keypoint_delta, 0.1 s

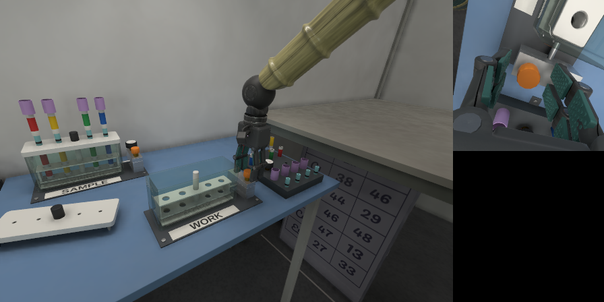R 86 299 547, -1 100 0, -66 0 75, 54. Camera 1244, 2 40 92, 100 -6 0

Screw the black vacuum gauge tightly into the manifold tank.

R499497500
